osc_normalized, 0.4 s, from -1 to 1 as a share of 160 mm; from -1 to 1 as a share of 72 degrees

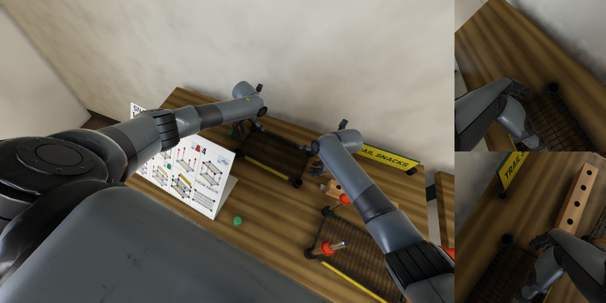R 626 -57 75, 17 69 -71, -2 -71 -70, 96, tips 17 -13 122, 29 104 124, 6 107 125, -18 107 121. L 641 196 73, 5 -62 -78, -2 -78 62, 96, tips 17 13 122, 29 -106 124, 6 -107 125, -18 -107 121. Base. Camera 111 32 781, 47 25 -85, 47 -88 0

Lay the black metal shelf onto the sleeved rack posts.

[0.015, 0.116, -0.083, 0.000, 0.000, 0.000, -1.00, 0.000, 0.000, 0.000, 0.000, 0.000, 0.000, 0.000, 0.000, 0.000, 0.000, 0.000, 0.000, -0.007, -0.118, -0.079, 0.000, 0.000, 0.000, -1.00, 0.000, 0.000, 0.000, 0.000, 0.000, 0.000, 0.000, 0.000, 0.000, 0.000, 0.000, 0.000, 0.000, 0.000, 0.000]
